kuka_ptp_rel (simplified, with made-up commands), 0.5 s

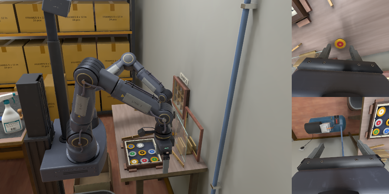R joints -3 13 -25 101 -15 61 -14, 399 -379 202, 0 0 -100, 0 100 0, 110. L joints 5 57 24 83 -54 48 21, 574 90 44, 16 -7 -98, 42 91 0, 60. Torso joints 516. Base. Camera 179 -1153 876, 17 89 -43, 98 -18 1

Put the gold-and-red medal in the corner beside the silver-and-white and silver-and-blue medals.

L: PTP_REL {A1 -0.09, A2 0.07, A3 -0.11, A4 0.08, A5 -0.06, A6 -0.15, A7 0.14}
